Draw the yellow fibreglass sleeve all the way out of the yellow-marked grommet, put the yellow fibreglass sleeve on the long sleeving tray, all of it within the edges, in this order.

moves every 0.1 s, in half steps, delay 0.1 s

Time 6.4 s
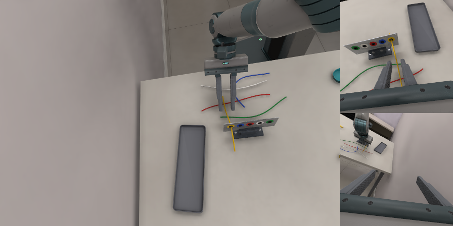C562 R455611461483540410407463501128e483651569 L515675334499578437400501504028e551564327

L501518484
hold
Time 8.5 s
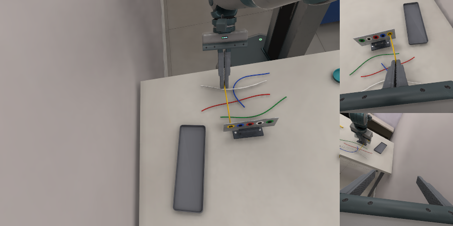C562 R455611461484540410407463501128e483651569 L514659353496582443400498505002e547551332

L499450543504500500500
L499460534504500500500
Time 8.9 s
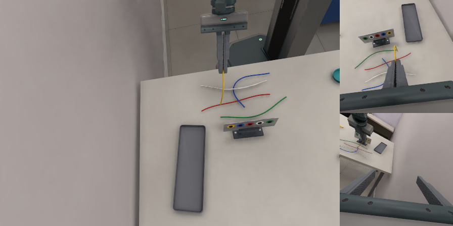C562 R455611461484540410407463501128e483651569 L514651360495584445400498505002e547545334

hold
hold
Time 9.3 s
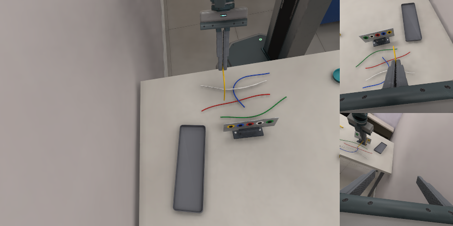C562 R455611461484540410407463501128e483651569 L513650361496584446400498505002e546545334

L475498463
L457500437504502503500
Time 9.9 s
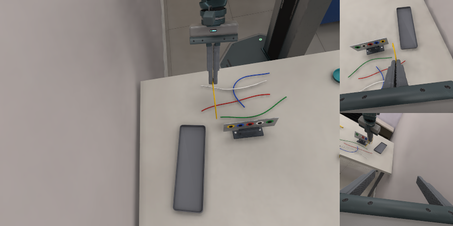C562 R455611461483540410407463501128e483651569 L502651344493586450400496506002e561549327

L451498381507504505500
L460500377507504505500
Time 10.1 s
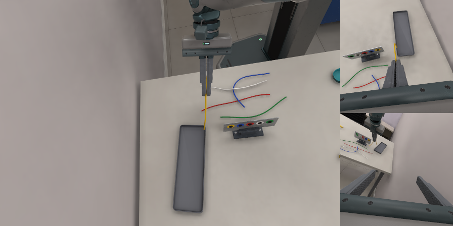C562 R455611461483540410407463501128e483651569 L497651334492587452400495507002e566551325

L463498373507504505500
L463498373505504506500
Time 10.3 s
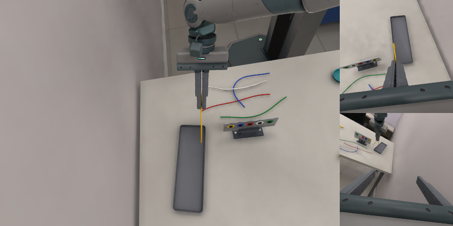C562 R455611461483540410407463501128e483651569 L493651323490589455401493508002e571553323

L462498376504504504500
L462498376504504504500
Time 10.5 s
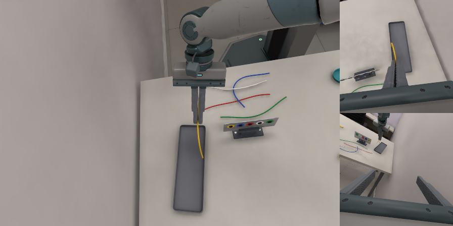C562 R455611461483540410407463501128e483651569 L490651311489589457401492509002e573555322

L463498378504504504500
L466502383505504506500e485524496
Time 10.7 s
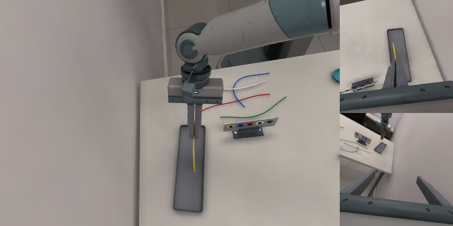C562 R455611461483540410407463501128e483651569 L486651300487590459401491510003e573556322

L469508395505504506500
L479528432e468516503
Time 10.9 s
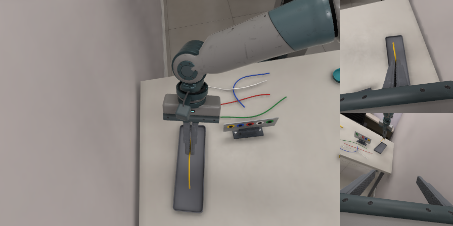C562 R455611461483540410407463501128e483651569 L483652289486591461401489511003e572559322

L489546470e463506507
L497556508e465506506
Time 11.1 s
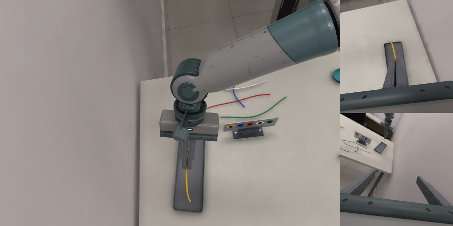C562 R455611460483540410407463501128e483651569 L481655283484591462401488511003e569559322

L504558530e471506505
L510554546e470496508
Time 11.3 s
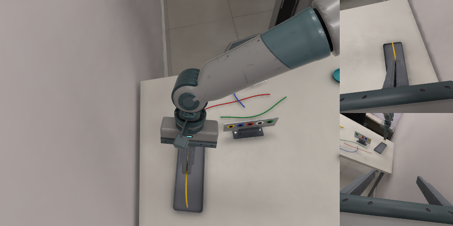C562 R455611461483540410407463501128e483651569 L481660284484591462401488512002e567560323

L513552556e473492509
L512546559e475494508
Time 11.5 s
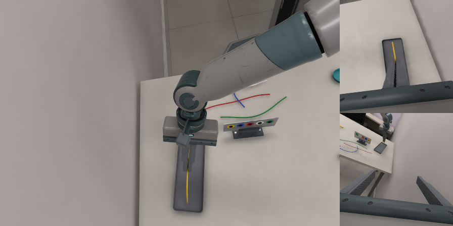C562 R455611461483540410407463501128e483651569 L482665288484591461401487512002e565559323

L512546555502500499500
L510546546
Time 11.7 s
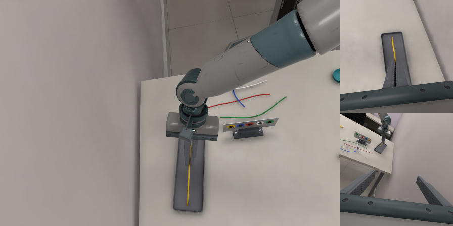C562 R455611461483540410407463501128e483651569 L483670293484591461401487512002e563559324

L509546536
L508542525
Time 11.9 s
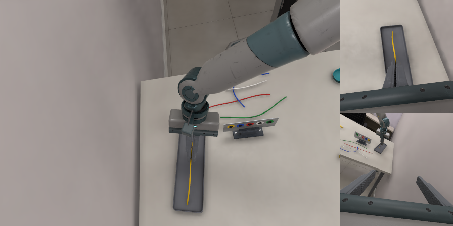C562 R455611461483540410407463501128e483651569 L483674297484591462401488512002e561560324

L505534515e474508506
L504520507e479502506
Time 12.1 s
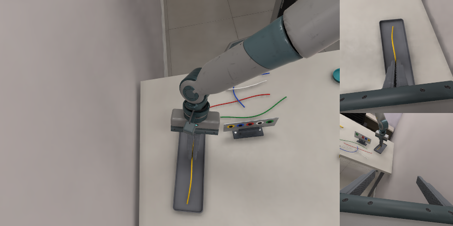C562 R455611461483540410407463501128e483651569 L484678298484591462401488511003e559561324

hold
hold
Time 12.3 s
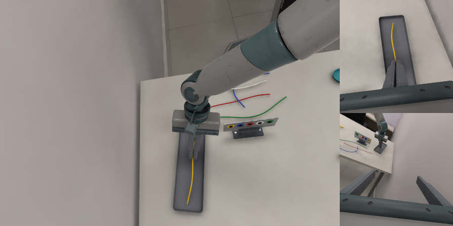C562 R455611461483540410407463501128e483651569 L484680299484591462401488512003e558561325

hold
hold
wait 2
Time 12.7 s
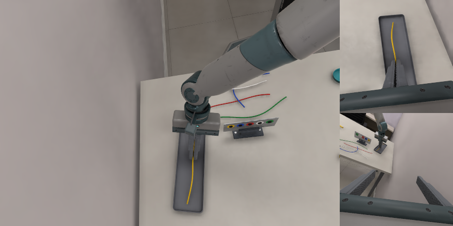C562 R455611461483540410407463501128e483651569 L484680299484591462401488512003e558561325

L501496502
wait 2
L501496502500500500515
hold
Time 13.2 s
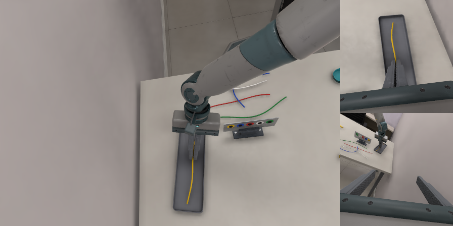C562 R455611461483540410407463501128e483651569 L484680299484591462401488512017e558561325

hold
L502496504
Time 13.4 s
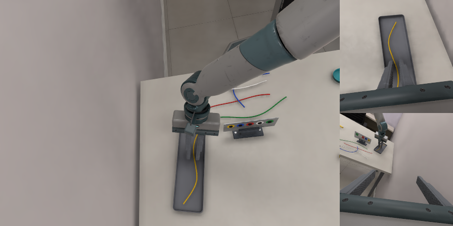C562 R455611461483540410407463501128e483651569 L484680299484591462401488512018e558561325

L504486507500500500504
L508466512
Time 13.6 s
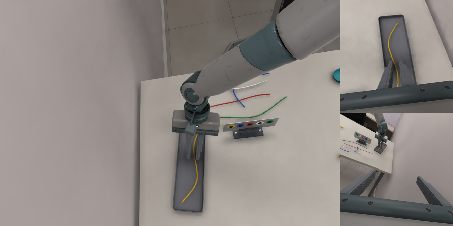C562 R455611461483540410407463501128e483651569 L484680299484591462401488512022e558561325

L513440518500500500507
L518412527
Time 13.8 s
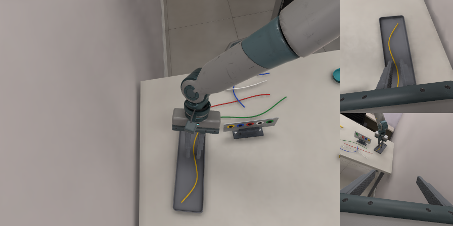C562 R455611461484540410407463501128e483651569 L485675300484591462401488512029e561559324

L524396535500500500533
L531386540
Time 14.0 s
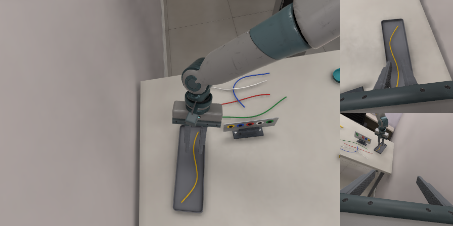C562 R455611461484540410407463501128e483651569 L487667303484591462402487512058e566554324

L536386545500500500540
L539390547499500498540
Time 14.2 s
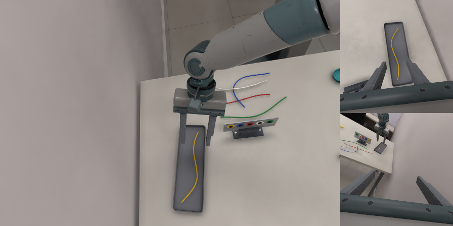C562 R455611461484540410407463501128e483651570 L490657307483591462402487512091e573550324

L536404545499500498536
L530426537
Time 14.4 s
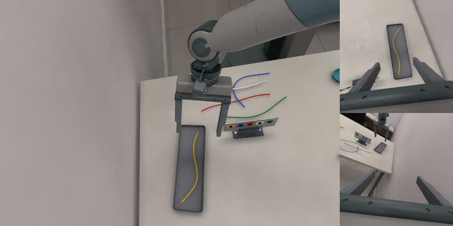C562 R455611461484540410407463501128e483651570 L493648311483591462402487512128e579547324

L521452523
L511476513
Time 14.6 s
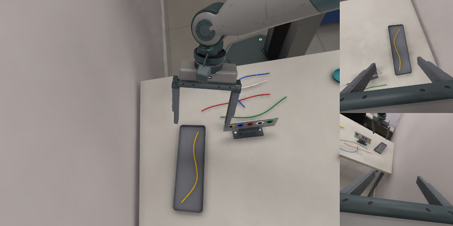C562 R455611461484540410407463501128e483651569 L495643313483591462402487512127e582545324

hold
hold
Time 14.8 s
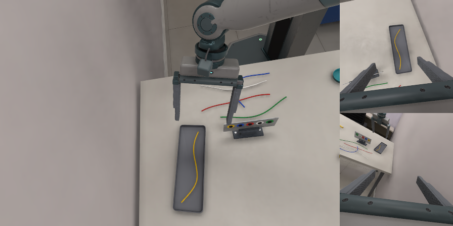C562 R455611461484540410407463501128e483651569 L495642313484591462402487512127e582545325

hold
L504496503
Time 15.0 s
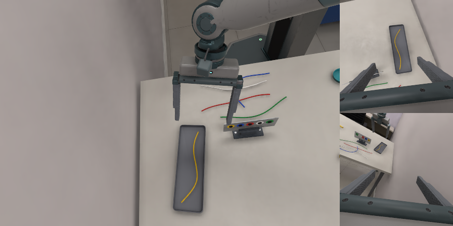C562 R455611461484540410407463501128e483651569 L495642313484591462401488512127e582545325

hold
hold
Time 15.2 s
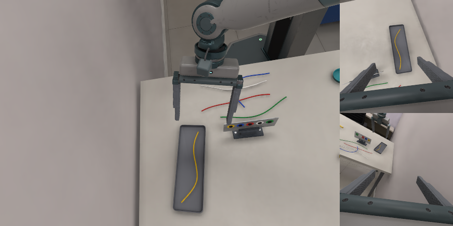C562 R455611461483540410407463501128e483651569 L495642313484591462401488512127e582545325

hold
hold
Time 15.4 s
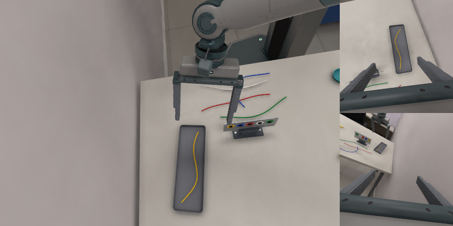C562 R455611461483540410407463501128e483651569 L495642313484591462401488512127e582545325

hold
hold
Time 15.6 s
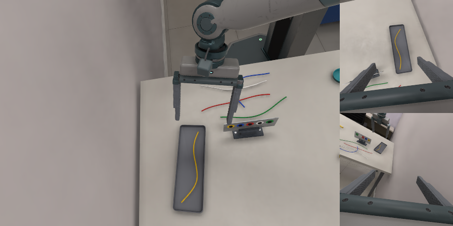C562 R455611461483540410407463501128e483651569 L495642313484591462401488512127e582545325

hold
hold
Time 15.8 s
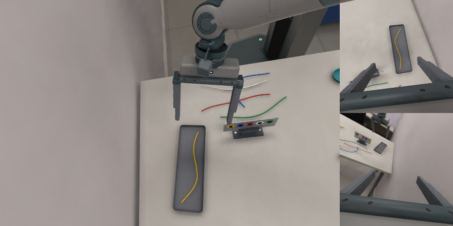C562 R455611461483540410407463501128e483651569 L495642313484591462401488512127e582545325

hold
hold
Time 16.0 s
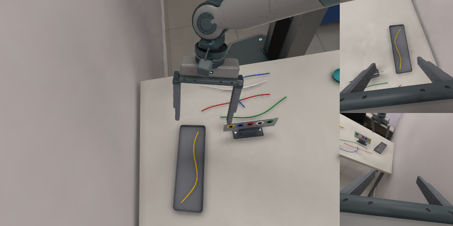C562 R455611461483540410407463501128e483651569 L495642313484591462401488512127e582545325

done
